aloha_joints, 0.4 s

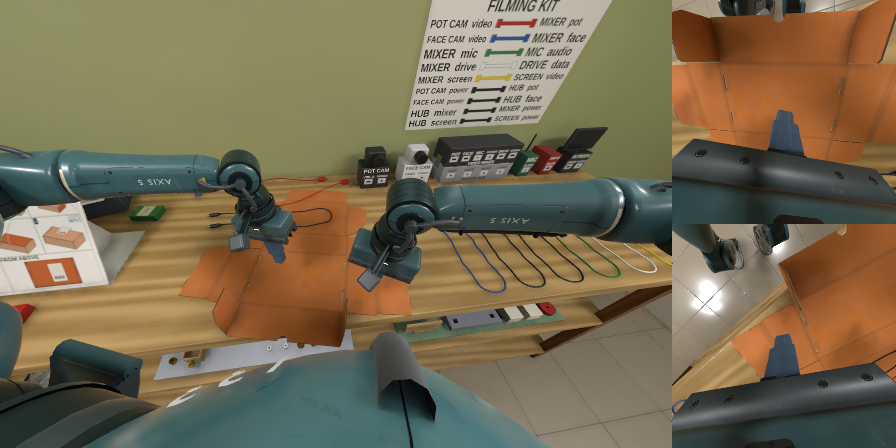R joints 92 22 -99 113 -92 72 -83, 360 3 108, 1 16 -99, 10 98 16, 0. L joints 95 59 -103 120 -87 74 -126, 383 206 108, -2 -14 -99, 10 98 -15, 0. Torso joints 477. Base. Head 12 44. Camera 110 18 508, 70 15 -70, 21 -98 0
[1.655, 1.032, -1.799, 2.097, -1.522, 1.298, -2.198, 0.00, 1.608, 0.384, -1.734, 1.978, -1.611, 1.263, -1.442, 0.00, 0.477, 0.000, 0.000, 0.000, 0.214, 0.770]

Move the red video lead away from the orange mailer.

[1.655, 1.036, -1.799, 2.102, -1.524, 1.298, -2.197, 0.00, 1.609, 0.382, -1.733, 1.980, -1.611, 1.264, -1.438, 0.00, 0.477, 0.023, 0.007, -0.141, 0.214, 0.770]
